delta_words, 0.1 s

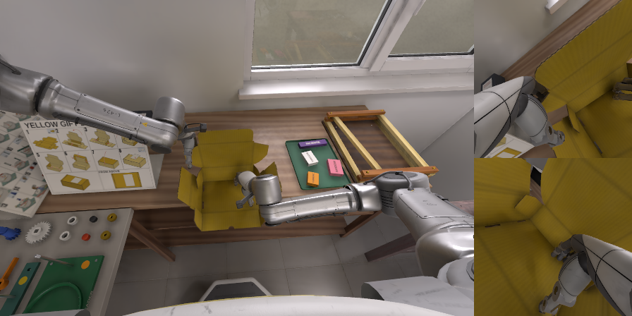R 26 686 371, -1 100 2, -41 -2 91, 92, tips 10 -4 133, 26 103 136, 6 104 134, -11 105 131. L -166 548 437, 3 94 -35, 6 -35 -94, 62, tips 12 -12 134, 25 -89 136, 6 -90 135, -11 -91 131. Base. Camera 702, 0 78 63, 100 0 0

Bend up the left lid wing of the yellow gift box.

R right 3 down 14 near 1 tipaway 0 close 2t500503501i500501500m500501501r500500500 L right 2 up 4 near 23 tipnear 1 close 1t500500500i500504500m500500500r500500500 B500500500
